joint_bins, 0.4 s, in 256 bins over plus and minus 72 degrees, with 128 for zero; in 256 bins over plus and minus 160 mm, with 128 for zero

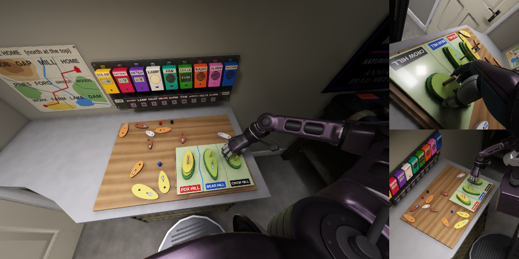R joints 85 83 -111 113 118 -50 -77, 340 -270 53, 0 -1 -100, 5 100 -1, 43, tips 10 14 107, 21 70 106, 3 69 106, -10 76 102, -23 77 91. Torso joints 668. Base. Head -17 50. Camera 124 -26 565, 62 -19 -77, -29 -96 0

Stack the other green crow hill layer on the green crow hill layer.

128 128 128 128 128 128 128 211 126 101 129 130 149 127 128 149 130 128 128 128 128 127 129 128 128 128 128 128 128
